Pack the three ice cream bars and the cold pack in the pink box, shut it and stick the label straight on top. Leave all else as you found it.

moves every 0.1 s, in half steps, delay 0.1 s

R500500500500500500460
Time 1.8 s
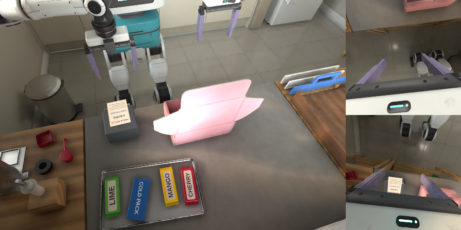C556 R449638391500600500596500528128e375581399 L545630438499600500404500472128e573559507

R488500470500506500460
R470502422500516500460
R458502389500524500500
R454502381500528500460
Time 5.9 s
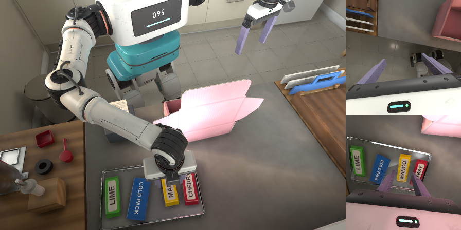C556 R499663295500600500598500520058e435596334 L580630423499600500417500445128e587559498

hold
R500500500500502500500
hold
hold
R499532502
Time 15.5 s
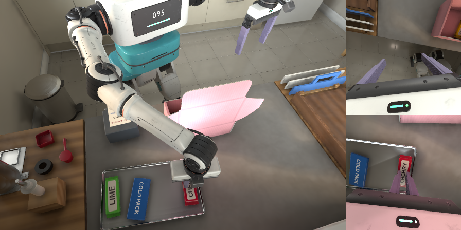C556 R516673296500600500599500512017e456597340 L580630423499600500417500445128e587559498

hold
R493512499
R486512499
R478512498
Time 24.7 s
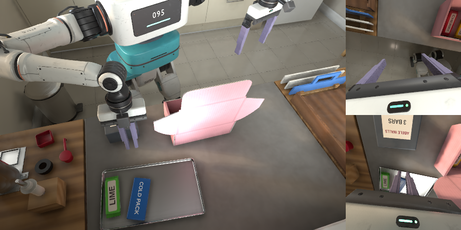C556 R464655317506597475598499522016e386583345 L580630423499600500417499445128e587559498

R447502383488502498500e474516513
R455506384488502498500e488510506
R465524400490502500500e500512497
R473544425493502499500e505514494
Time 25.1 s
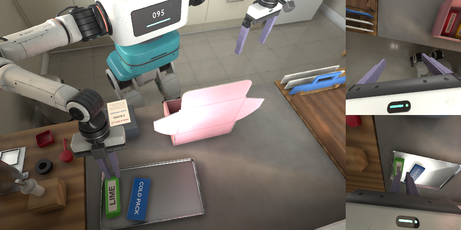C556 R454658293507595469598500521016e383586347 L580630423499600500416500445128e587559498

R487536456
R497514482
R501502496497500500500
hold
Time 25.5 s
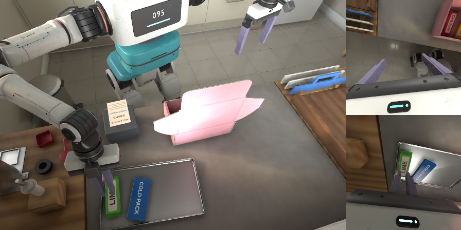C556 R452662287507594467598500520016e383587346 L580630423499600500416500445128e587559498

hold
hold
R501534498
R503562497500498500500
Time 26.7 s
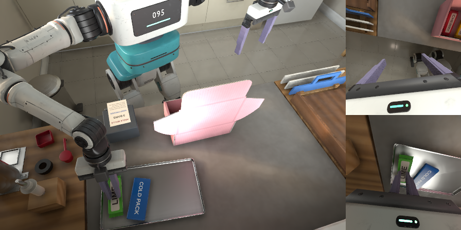C556 R455672287507594466598500521016e386590344 L580630423499600500417500445128e587559498

R502476501501500498540
R500464500498500499540
R500474500500500500540
R500486500500500500524
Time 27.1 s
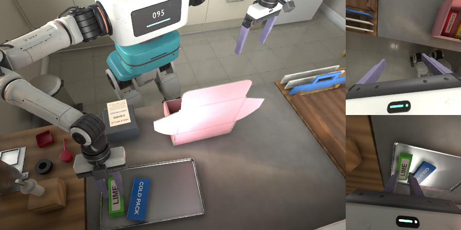C556 R455667287507594467598500521056e385589345 L580630423499600500417500445128e587559498

hold
hold
hold
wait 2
R500518500500500500495
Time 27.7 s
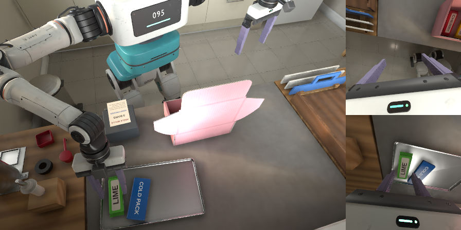C556 R455666287507594466598500521059e385589345 L580630423499600500417500445128e587559498

R500536500
R500548500e511504493
R502548501
R500530500500500500500
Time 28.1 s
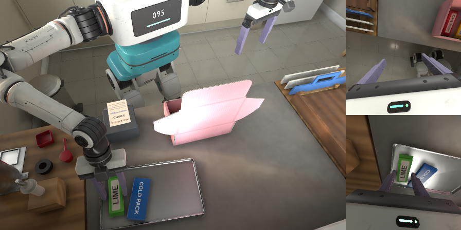C556 R455674287507594466598500521054e387590343 L580630423499600500417500445128e587559498

hold
hold
R500504500500500500488
hold
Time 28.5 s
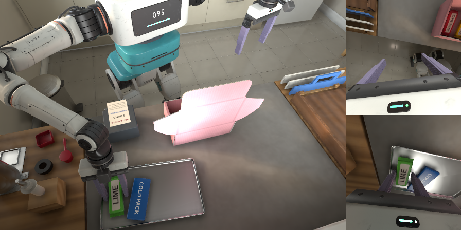C556 R455676287507594466598500521046e387590343 L580630423499600500417500445128e587559498

R500502500
R500490500
R500474500
R500452500
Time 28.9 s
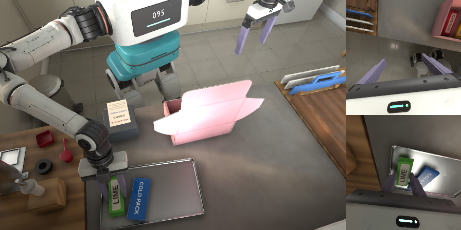C556 R455674287507594466598500521045e387590344 L580630423499600500417500445128e587559498

R500444500
R500462500
hold
hold
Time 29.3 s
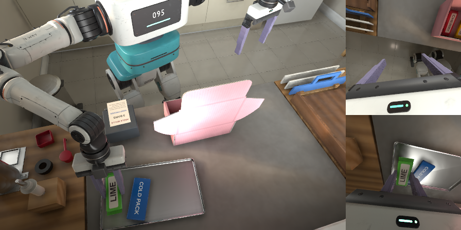C556 R455666287507594466598500521045e385588345 L580630423499600500417500445128e587559498

hold
R522484546
R543468593
R550458610e507476501
R550462610502498501500e519470495
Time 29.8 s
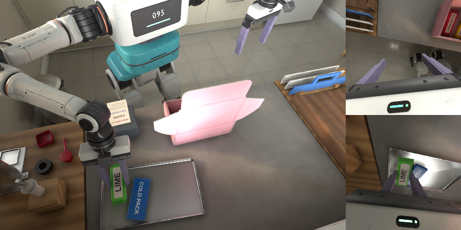C556 R461662300508594466598500521045e386585345 L580630423499600500416500445128e587559498

R549470611e528470491
R548478616e538472487
R547484617501498498500e548468488
R547488617
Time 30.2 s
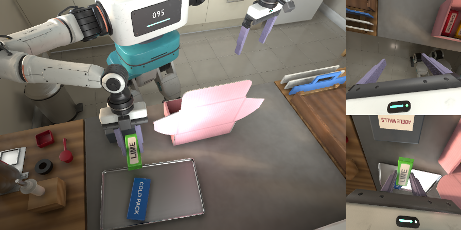C556 R471656324507594466598500522045e394579343 L580630423499600500417500445128e587559498

R556488612502498501500
R568484604502498501500
R588480586e623452494
R601478569501498498500e631458506
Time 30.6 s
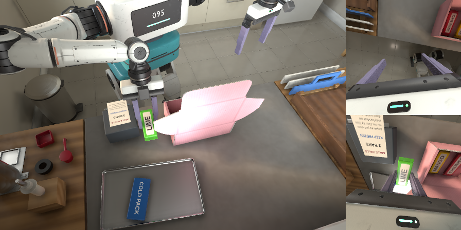C556 R484652347508594466597501523045e417569340 L580630423500600500417500445128e587559498

R614482550e631474513
R619490537503498500500e624492518
R625502526e618504523
R626514519501496498500e613512529
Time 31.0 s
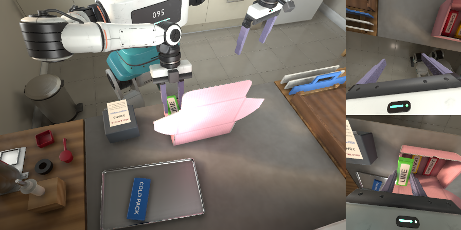C556 R509649358507594467597501524045e445566344 L580630423500600500417500445128e587559498

R621530515e607528530
R611546512e597542529
R573572508e569548520
R534590502
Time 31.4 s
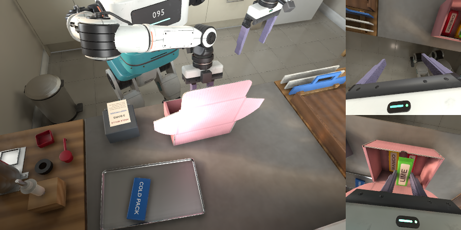C556 R534657362508594467597501525045e465574351 L580630423500600500417500445128e587559498

R510580498
R503556497500498497511
R501528498
R500510500
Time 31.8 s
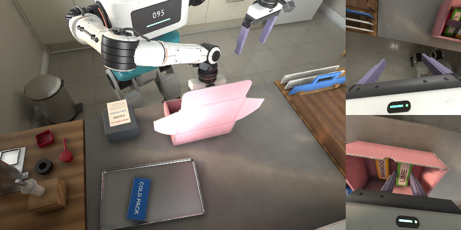C556 R536672361509594467597500526045e469581350 L580630423499600500416500445128e587559498

hold
hold
hold
R500462500
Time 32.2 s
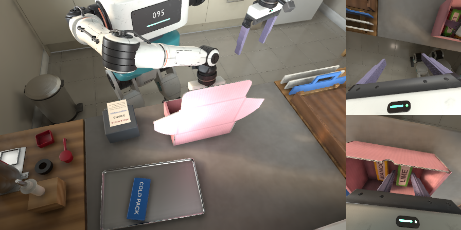C556 R536673361509594467597500526056e469581350 L580630423499600500417500445128e587559498

R497428497
R480416489500502500500
R457426481500506500516
R427450467500508500500
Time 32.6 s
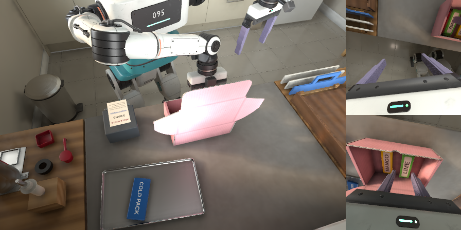C556 R531657359509594467597499524056e461572349 L580630423499600500417500445128e587559498

R401474457500510503500
R390488452500510503500e397482469
R387494453500508500500e388488474
R384498456500508500500e384500478
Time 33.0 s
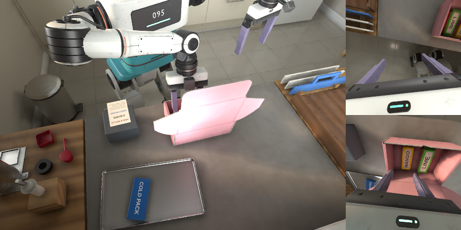C556 R509653349507594467598499518072e438568342 L580630423499600500417499445128e587559498

R386500457500510503500e383506486
R386502457500510503500e383512496
R387504453500510503500e377518503
R391506444500512503500e380526512
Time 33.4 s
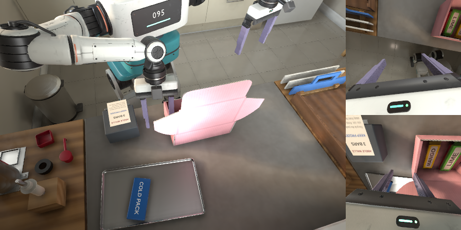C556 R484653340505594467599499512072e411571340 L580630423499600500417499445128e587559498

R403508429499512502500e393534519
R428510411499514502500
R453512396500514503500
R480510384500512503500
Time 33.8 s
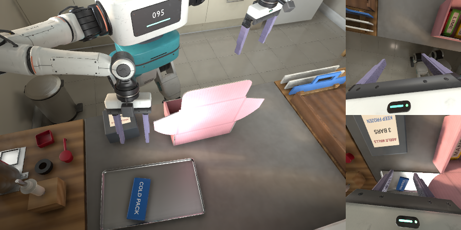C556 R468655321501594467600500502072e393578343 L580630423499600500417500445128e587559498

R504506380499512502500
R520502380497512500500e548496482
R529504384497510500500e560496479
R529524403497508500500e559510478
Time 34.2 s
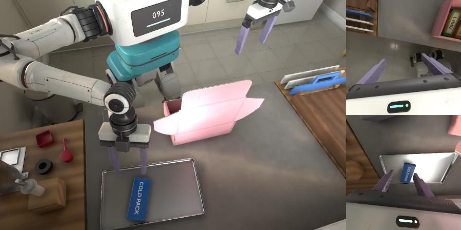C556 R470656296497594467600500493072e401579340 L580630423500600500417500445128e587559498

R525542428497506500500e552518480
R518532458e532512489
R511514483
R505504497498500499500
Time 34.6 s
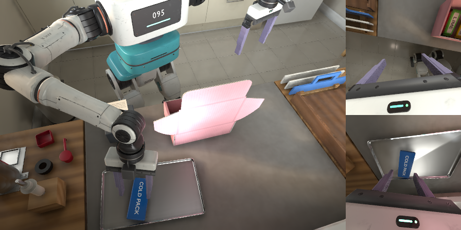C556 R473662285496594467600501491072e409582337 L580630423499600500417500445128e587559498

hold
R503500500
hold
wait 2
R504532498
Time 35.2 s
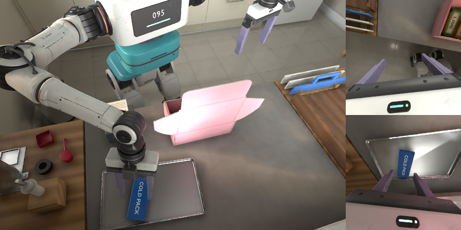C556 R474662285497594466600500490072e409582337 L580630423499600500417500445128e587559498

R507564495
R504570495500502500500
R501556498
R502530501
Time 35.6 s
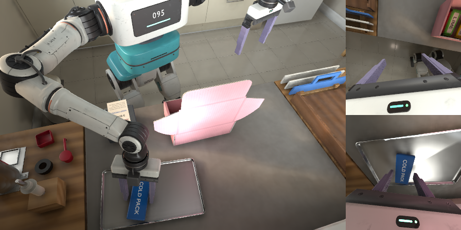C556 R475675284496594466599500490072e412588335 L580630423499600500416500445128e587559498

hold
R500504500
R500504500500500500483
hold
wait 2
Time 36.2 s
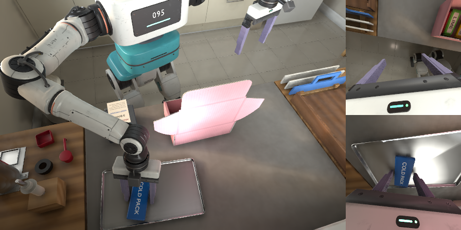C556 R475676285496594466599500490057e412588335 L580630423499600500417500445128e587559498

R497504500
hold
R497502500
R497490500
R497474500
R501452498
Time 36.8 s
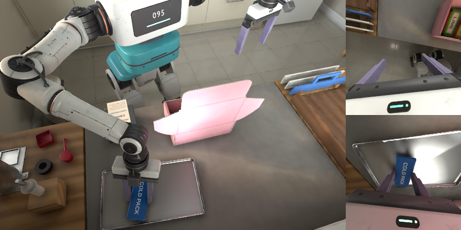C556 R475674285496594466599500490058e411587336 L580630423499600500416500445128e587559498

R503444500
R500462500
hold
R500498500
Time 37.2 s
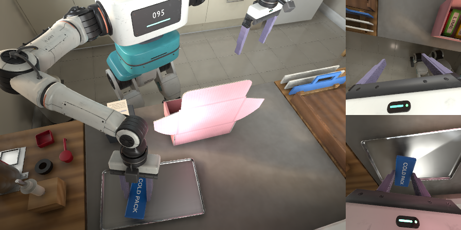C556 R475666285496594466599500490058e410584336 L580630423499600500417500445128e587559498

hold
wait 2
R496466537500496500500e478474511
R490432577500494500500
R484416593500492500500
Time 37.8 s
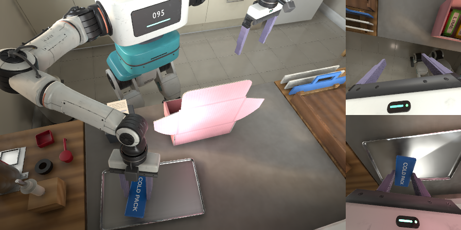C556 R474661290497594466600500492058e405580338 L580630423499600500416500445128e587559498

R484420593502490501500
R487420592503490503500
R490418592502490501500
R496418592503490500500
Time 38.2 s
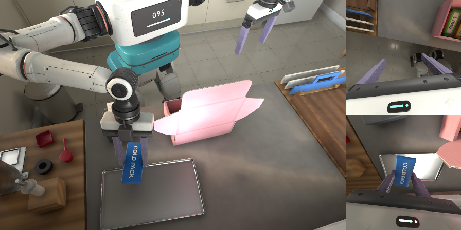C556 R471643310500594465600500499058e396574344 L580630423499600500417500445128e587559498

R500418592502490501500e491460521
R510424596502490501500e507452521
R522432600502490501500
R539452601502490501500
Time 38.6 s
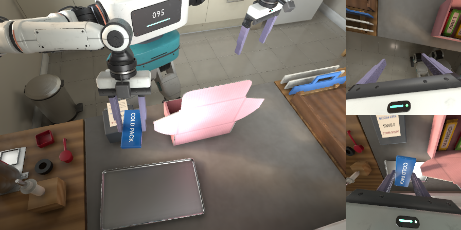C556 R472627330503594466600500507058e396565348 L580630423499600500417500445128e587559498

R558474600502488501500
R576506587503488500500e586456502
R587536570503488500500e599468498
R591562550503488500500e607488491
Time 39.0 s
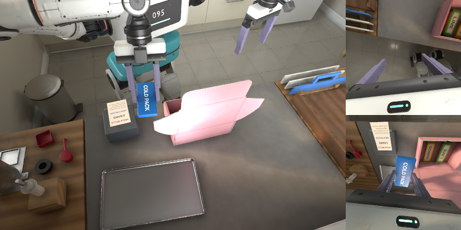C556 R486624350505594466599500515058e414555348 L580630423500600500417500445128e587559498

R593578531501490498500e608506490
R590588516501492498500
R583592508500492497500
R577598500500490497500
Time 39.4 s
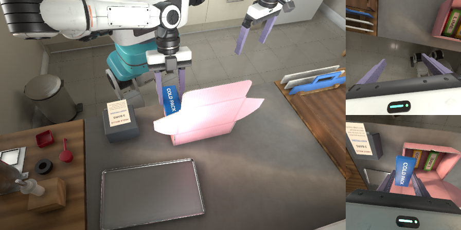C556 R505641356506594467598501522058e437559346 L580630423500600500417500445128e587559498

R565604496501492498500
R541606497e560550492
R518600499500498497500
R504580501
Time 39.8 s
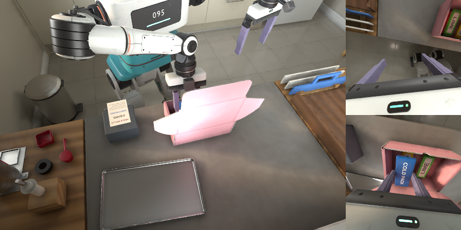C556 R516663355508594467597501526058e451570345 L580630423500600500417500445128e587559498

R502558501500500500511
R502530501500500500500
R500508500
hold
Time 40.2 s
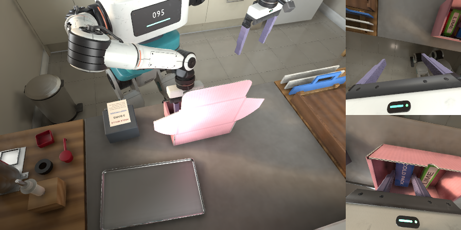C556 R516673355509594467597500526058e453574344 L580630423499600500416500445128e587559498

hold
hold
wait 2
R500464500
R498426499
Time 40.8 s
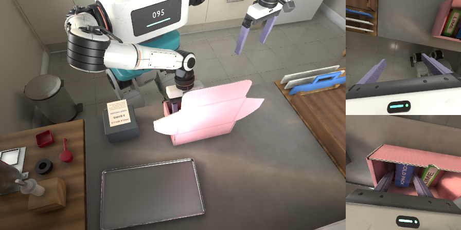C556 R516672355509594467597500526069e452573344 L580630423499600500417500445128e587559498

R493408492
R481410482
R448426466e420464497
R425448455e398476493
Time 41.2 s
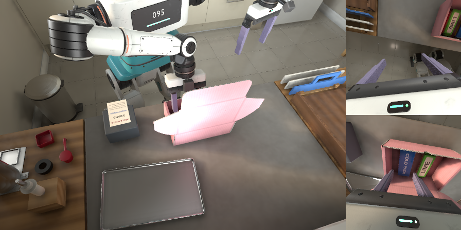C556 R513653352509594467597500526069e439564344 L580630423499600500417500445128e587559498

R445474469
R480492489
hold
hold
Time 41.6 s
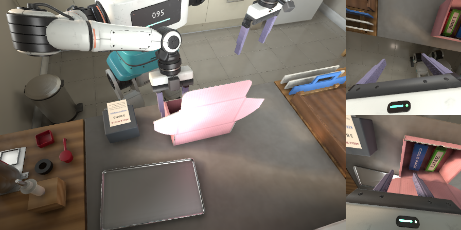C556 R504648347509594467597500526069e430563343 L580630423499600500417500445128e587559498

B499500499
B497500490
R500500500 B494500475
R497500500 L498500499 B491500458
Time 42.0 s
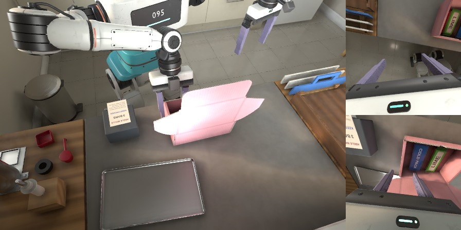C556 R501648347508594467597500524069e426563346 L579630421499600500415500447128e588559495

R496500499 B488501445
B487501437
L498500499 B486501435
B487501438
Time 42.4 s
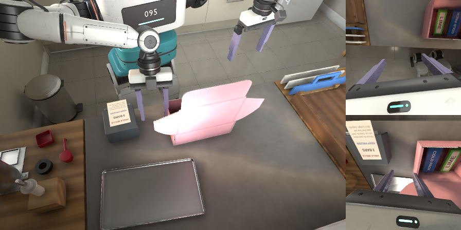C556 R479648348503594466600500507069e404563360 L569630407499600500408500462128e591559477

L500500500 B488501447
B491500461
B495500478
R503500500 L502500501
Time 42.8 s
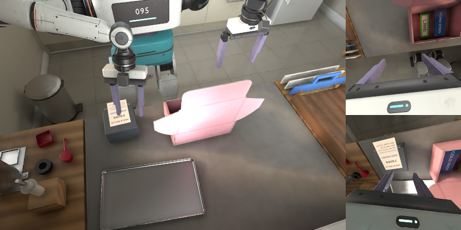C556 R461648351498594466600500493069e391563372 L559630397500600500403500476128e590559465

hold
hold
hold
hold
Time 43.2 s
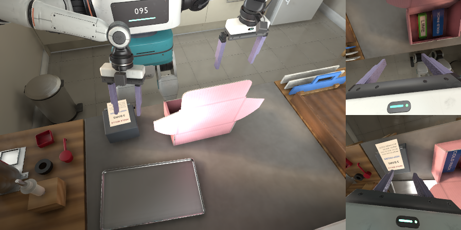C556 R462648351498594466600500492069e391563372 L559630397500600500403500476128e591559465

R523474490505520494460 L505492471500522500460
R546446481511540486460 L510484443500546500460
R553438476514550483460 L510482436500558500460
R550442479514554483500 L509482441500560500460
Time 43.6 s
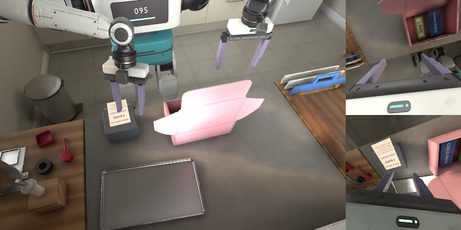C556 R468640348498596472596494473069e397561372 L561628389500600501400500498105e588557457

R549442480515556484460 L508482442498562499460
R549442480514556486500 L508484442498562499460
R550446476514556488500e559486506 L508484442500562500460
R551450472515556491500 L510482443500562500460
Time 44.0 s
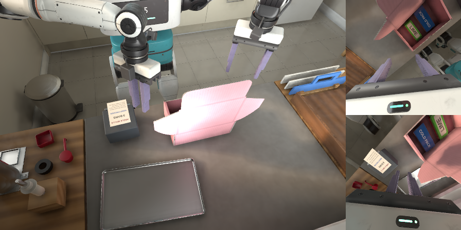C556 R479628344499599484575490435026e408558372 L562624376500600501410499543065e585556446

R555458467515558491500 L510482443498560499472
R557466464513556493500 L510484443498560499500
R556472463511546496500 L509486448498556499500
R554478464507536498500 L508486452500550500500
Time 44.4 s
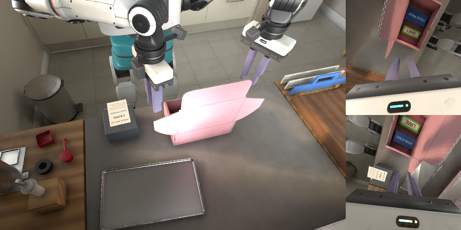C556 R491619337499600496541497409025e427561374 L564620364500600501438499579026e581556436

R543484473504526498500 L508484452499548502500
R524490483501514498500 L507484444497546500500
R509494492501506498500 L507486449498536499500
L503490471498520499500
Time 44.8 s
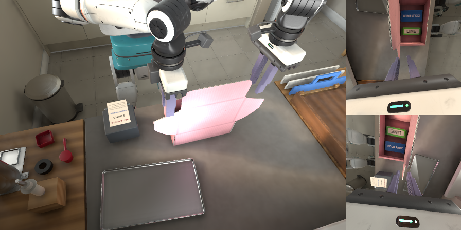C556 R498616333500600500526500403025e440565376 L566617353499600500469500595026e576558426

R500500497 L503496490e500508490
L501498498498502499500
hold
hold
